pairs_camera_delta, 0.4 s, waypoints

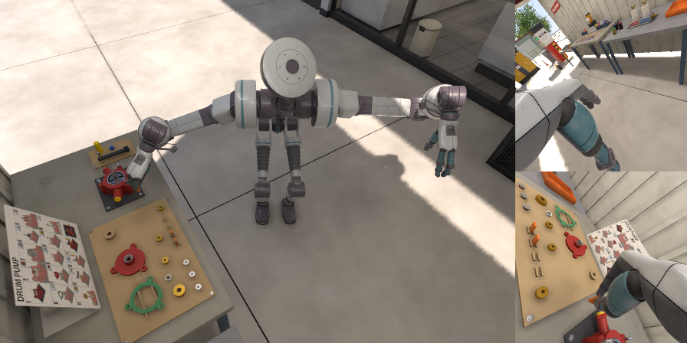R -513 58 1400, -35 63 69, -33 61 -72, 0, tips 21 47 152, 25 68 154, 9 55 79. L 709 -47 1327, 0 66 75, -2 -75 66, 119, tips 21 14 152, 30 -130 154, 6 -130 154. Base. Camera 1230, 0 -66 -75

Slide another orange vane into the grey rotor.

R: position x=-75 y=-65 z=+35 rotation rx=+0.4 ry=-18.1 rz=-18.7 thumb thumb_x=+2 thumb_y=+13 thumb_z=-4 index index_x=+2 index_y=-12 index_z=-4 middle middle_x=+0 middle_y=+0 middle_z=+0 | L: position x=+0 y=+0 z=+0 rotation rx=+0.0 ry=+0.0 rz=-0.1 | base forward=+0 left=+0 turn_left=+0.0
